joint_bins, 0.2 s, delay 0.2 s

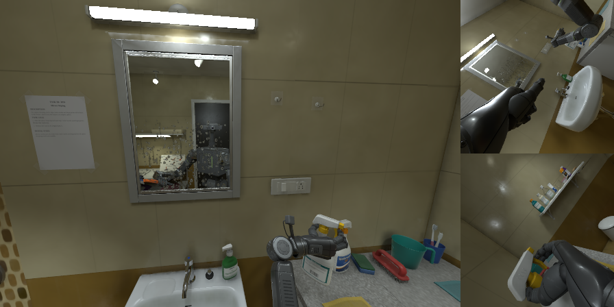R joints 12 14 52 112 100 78 -42, 127 -709 1164, 0 -100 -1, -100 0 1, 57, tips 13 10 124, 23 81 125, 6 83 125, -10 43 56, -22 42 51. L joints 10 40 -8 108 109 -57 -86, 428 158 1040, 49 -56 -67, 7 79 -61, 0, tips 69 -93 79, 22 -46 75, 5 -40 69, -11 -40 69, -29 -50 79. Torso joints 395. Base. Head -48 9. Camera 53 -71 1545, 66 -74 -16, -75 -67 0

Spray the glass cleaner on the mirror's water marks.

110 128 120 147 153 126 123 112 128 128 128 128 128 128 128 128 128 128 128 128 128 128 128 128 128 128 128 128 128 128 0 128 128 128 128 128 128 128 128 128 128 128 128 128 128 128 128 128 128 128 128 128
